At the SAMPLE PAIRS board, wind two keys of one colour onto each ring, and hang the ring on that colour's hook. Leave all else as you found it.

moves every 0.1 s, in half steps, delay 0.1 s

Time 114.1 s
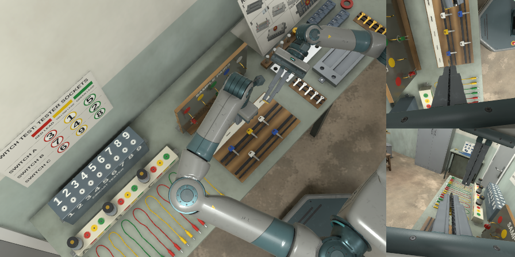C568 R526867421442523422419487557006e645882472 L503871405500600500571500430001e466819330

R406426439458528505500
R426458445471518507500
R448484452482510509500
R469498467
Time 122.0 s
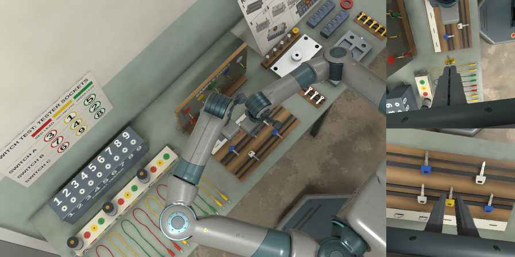C568 R521934417500600500429500430020e594877459 L489871391500600500571500430001e460822313

hold
L504498501
hold
hold
hold
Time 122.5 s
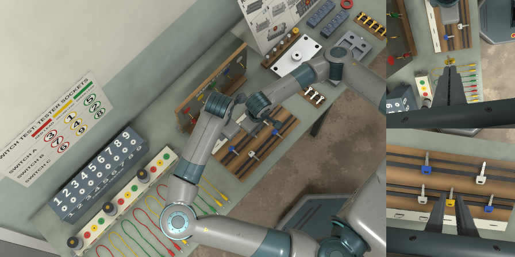C568 R521934418500600500429500430020e594877459 L489871391500600500571500430001e460822313

R502514497500502500500
R501530496
R501548496500504500500
R501554496
R499550497
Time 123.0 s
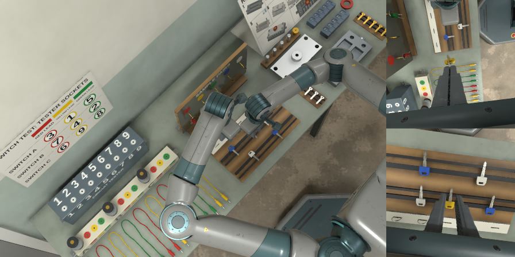C568 R521938417500600500428500430020e595879458 L489871391500600500571500430001e460822313

R501538498
R501522498
hold
hold
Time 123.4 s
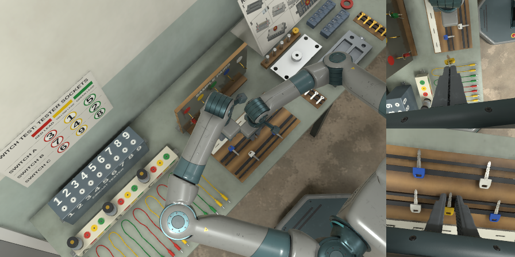C568 R521945417500600500428500431020e595883457 L489871391500600500571500430001e460822313

hold
hold
R503502499500500500480
hold
hold
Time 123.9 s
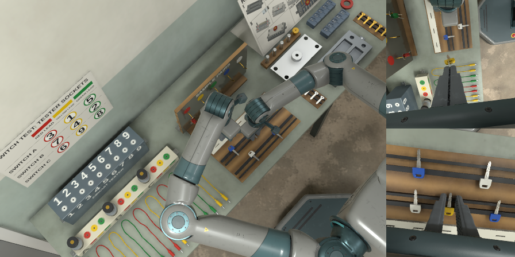C568 R521945417500600500428500431013e596883457 L489871391500600500571500430001e460822313

hold
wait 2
R503482499
R503458499498502499500 L504498501
R503418499493506500500 L512498508
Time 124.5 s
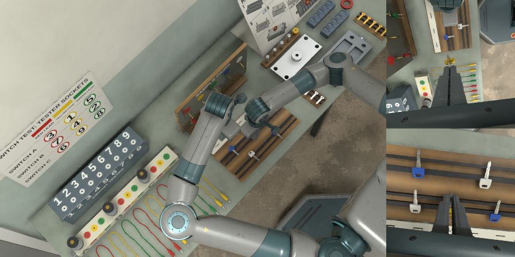C568 R521945417500600500428500431006e596883457 L489871391500600500571500430001e460822313

R506390499481514499500e504448527 L522498517e508492527
R510378500463526501500e525444541 L538498536
R513378502445538499500 L551498549
R513386502432546500500 L559498559
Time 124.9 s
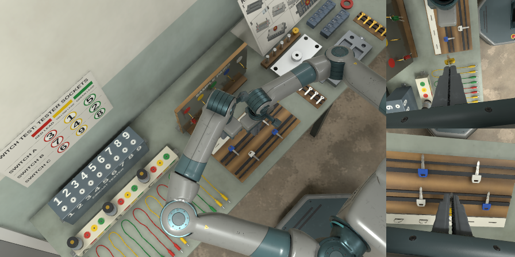C568 R521928417499599488422492438006e598874463 L493871394500600500571500429001e462820319

R512394503427550501500 L559498559
R511402502425550500500 L549498548
R508404503425550500500 L538498533
R504402501425550500500 L522498517
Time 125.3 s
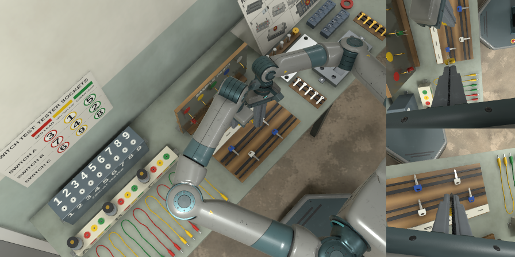C568 R523912417492589456410475465006e608875467 L501871403500600500571500429001e465820327

R500396500425552500500
R494390501425554500500 L504498501
R490384500426554498500
R485378497426554498500
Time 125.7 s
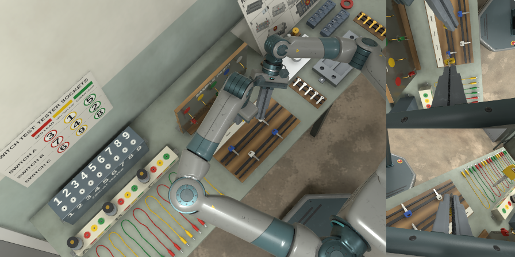C568 R523896417474565428405468505006e620881469 L503871405500600500571500430001e466819330

R478368493426554498500
R471360490426554498500
R462354484428554499500
R454368476431550502500e521540480
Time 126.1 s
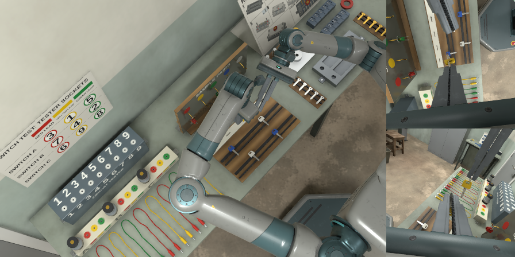C568 R520875417451534420413479544006e631887468 L504871405500600500571500430001e466819330

R449390468439542504500e502544475
R451432462455528506500e484546470
R458468462471514507500
R471492471
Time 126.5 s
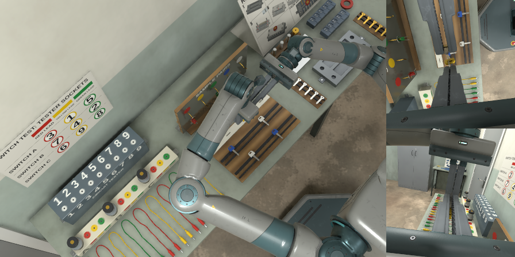C568 R511856412431505428428499569006e632894464 L504871405500600500571500430001e466819330

hold
hold
hold
hold
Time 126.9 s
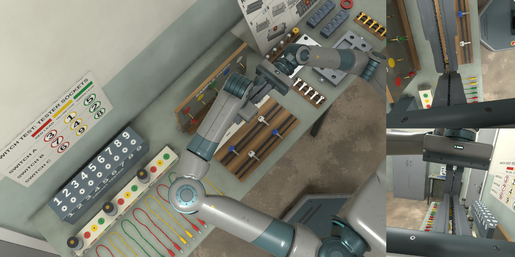C568 R508856410430500429429500570006e630896463 L503871405500600500571500430001e466819331

hold
hold
hold
R501498496 L499498497
hold
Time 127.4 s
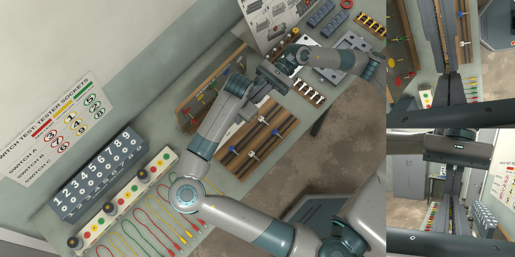C568 R508856410430501429429500570006e630896463 L503871405500600500571500430001e466819330

hold
R492500490 L499498497
R487500484
R484504482
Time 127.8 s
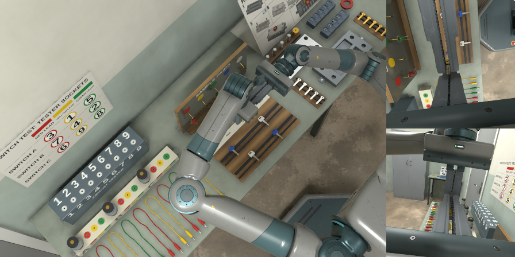C568 R507856409430501429429500570006e629896463 L503871405500600500571500430001e466819330

R488506485
R494512491
R499516494
R499516497
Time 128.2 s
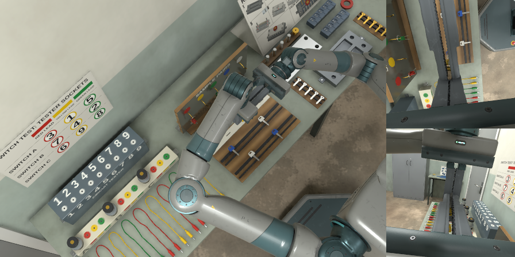C568 R505858407430501429429500570006e628897462 L503871405500600500571500430001e466819330

R501516498
R499514497500500500500
R499508497
R501504496
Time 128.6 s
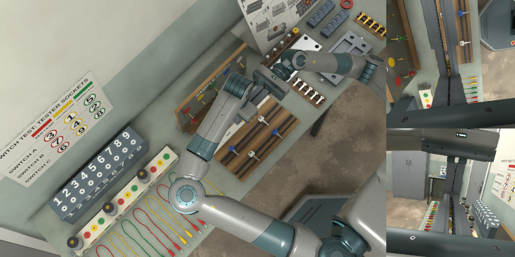C568 R505860407430500429429500570006e628898461 L503871405500600500571500430001e466819330

hold
hold
hold
R501500498
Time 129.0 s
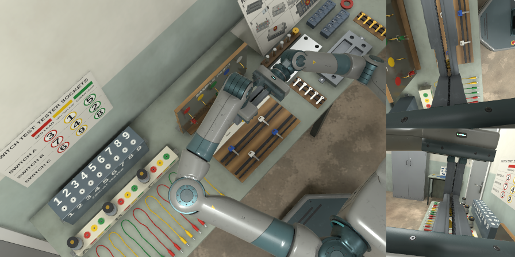C568 R505860407430500429429500570006e628898461 L503871405500600500571500430001e466820330

R503500499 L503496499501500498500
L503498499507500493500
L503498499515500486500
R501498498 L502502497527500475500
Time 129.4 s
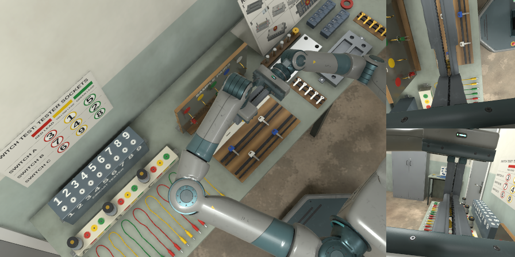C568 R506860408430500429429500570006e629898461 L503871405502600502571500429001e466820330

L502504497536500464500
L502506497548500455500e458582380
L503506499554500449500
R502496497 L504506501556500446500
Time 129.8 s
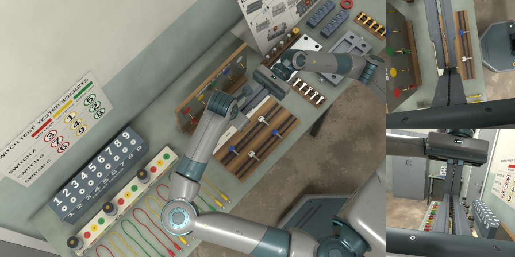C568 R505860408430500429429500570006e629898461 L504872406525593525571500429001e459832312

L506506502557500445500
L507506504557500445500
L507504504558500443500
L508504506558500443500
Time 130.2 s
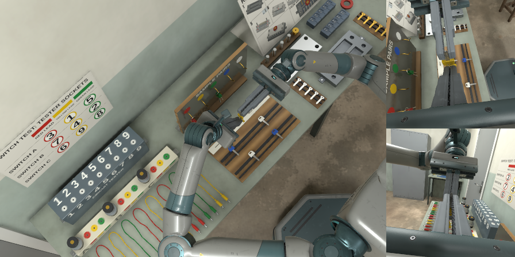C568 R505860407430500429429500570006e629898461 L505873406552569551570500429001e457852291

L508502506558498443500
L508502506557498445500
L510502507557498445500e550644454
L509500508557500445500e562652477
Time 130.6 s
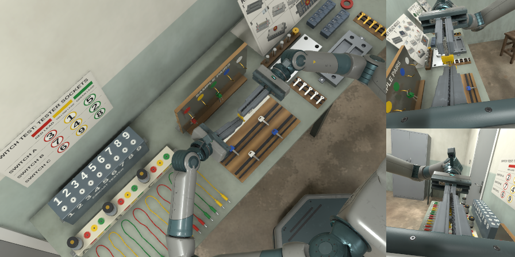C568 R505860407430500429429500570006e629898461 L505874407566536566571500429001e461868281

L509500508558500443500e576662498
L509496508558500443500e595674521
L510496507558500443500e622688544
L510496507555498448500e644686566
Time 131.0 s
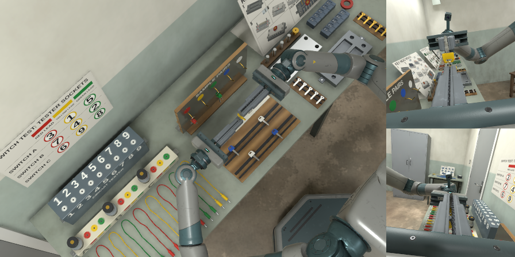C568 R505860407430500429429500570006e629898461 L506874408571492570571500429001e472893278

L508496506550498452500e653668580
L509496504539500461500e639630580
R503498499 L509496501529500471500e611592571
L507496500518502484500e570554550
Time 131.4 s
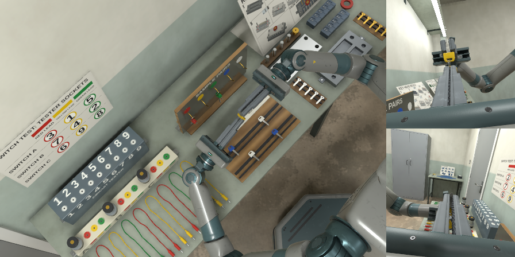C568 R505860407430500429429500570006e628898461 L507874409563457564571500430001e494920288

hold
hold
L503498499501500498500
L503498499
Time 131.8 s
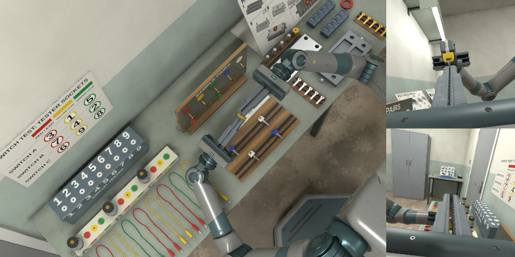C568 R505860407430500429429500570006e628898461 L507873409561450561571500430001e503927294

hold
hold
hold
hold
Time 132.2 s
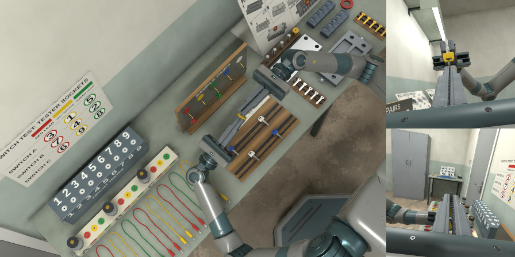C568 R505860407430500429429500570006e628898461 L507873409561450562571500430001e503927294

R503498499
L503496499
hold
hold
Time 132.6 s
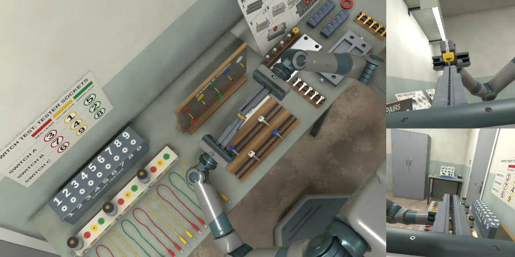C568 R506860408430500429429500570006e629898461 L507873409561450562571500430001e503927294

hold
L504498498500500500515
hold
hold
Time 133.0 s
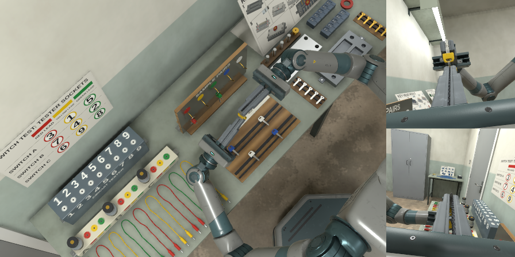C568 R506860408430500429429500570006e629898461 L507873409561450562571500430014e503927294

L501498498
L501498498499500502500
L499500497493500507500
L499500497485500514500
